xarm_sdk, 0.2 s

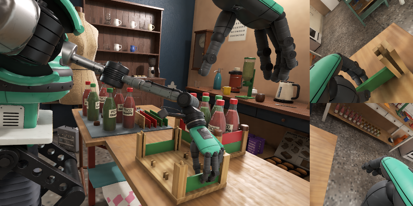R 354 -423 359, 0 1 -100, 94 -35 -1, 96, tips 15 -12 123, 21 106 124, 4 106 125, -13 107 122, -28 104 102. L 443 -270 57, 2 -4 -100, 0 100 -4, 14, tips 15 -32 125, 24 -61 125, 6 -61 125, -10 -39 64, -21 -40 59. Base. Camera 78 -663 368, 45 87 -21, 89 -45 6
right.set_servo_cartesian([354.5, -423.4, 359.1, -179.6, -0.4, 69.4])
right.set_gripper_position(850)
right.move_thumb(15.0, -12.0, 123.1)
right.move_index(21.1, 105.7, 124.2)
right.move_middle(4.0, 106.2, 125.3)
right.move_ring(-12.5, 106.7, 121.6)
right.move_little(-28.2, 104.4, 102.2)
left.set_servo_cartesian([443.3, -270.3, 56.6, -177.8, 1.0, -180.0])
left.set_gripper_position(125)
left.move_thumb(15.0, -32.1, 124.8)
left.move_index(23.5, -61.0, 125.3)
left.move_middle(6.3, -61.5, 125.2)
left.move_ring(-10.0, -39.2, 64.1)
left.move_little(-21.3, -39.6, 58.7)
base.move(0.0, 0.0, 0.0)

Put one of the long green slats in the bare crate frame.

right.set_servo_cartesian([354.5, -423.3, 359.1, -179.6, -0.4, 69.4])
right.move_thumb(14.9, -11.9, 123.1)
right.move_index(21.1, 105.6, 124.3)
right.move_middle(3.9, 106.2, 125.3)
right.move_ring(-12.6, 106.7, 121.6)
left.set_servo_cartesian([443.4, -270.4, 68.2, -177.8, 1.0, -180.0])
left.set_gripper_position(128)
left.move_thumb(15.0, -31.6, 124.8)
left.move_index(23.5, -61.6, 125.4)
left.move_ring(-10.0, -39.4, 64.4)
left.move_little(-20.9, -39.5, 59.2)
base.move(0.0, 0.1, 0.0)
